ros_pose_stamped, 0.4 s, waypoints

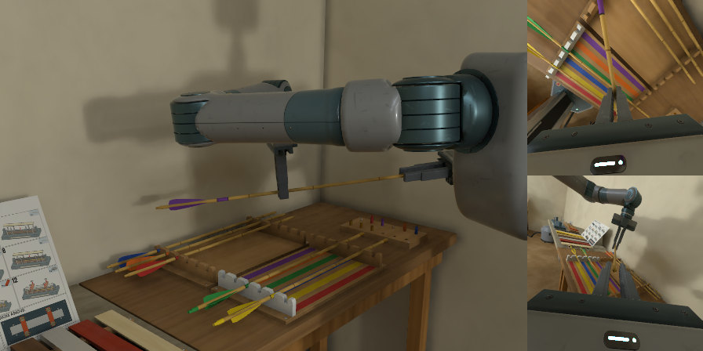R 540 -96 250, 24 97 -10, 95 -21 22, 20. L 622 228 210, 0 -10 -100, 97 -24 2, 7. Base. Camera -620 803 581, 90 -38 -23, -39 -92 0
right_pose: {position: {x: 0.5402, y: -0.0955, z: 0.2497}, orientation: {x: -0.530, y: -0.521, z: -0.571, w: 0.350}}
right_gripper: {position: 0.0196}
left_pose: {position: {x: 0.6220, y: 0.2284, z: 0.2095}, orientation: {x: 0.788, y: 0.613, z: -0.031, w: 0.038}}
left_gripper: {position: 0.0075}
base: {forward: 0.0000, left: 0.0000, turn_left: 0.000}

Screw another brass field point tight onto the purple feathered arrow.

right_pose: {position: {x: 0.5405, y: -0.0957, z: 0.2497}, orientation: {x: -0.186, y: -0.718, z: -0.670, w: 0.008}}
left_pose: {position: {x: 0.6203, y: 0.2282, z: 0.2105}, orientation: {x: 0.785, y: 0.606, z: -0.111, w: -0.066}}
left_gripper: {position: 0.0005}
base: {forward: 0.0000, left: -0.0001, turn_left: 0.000}
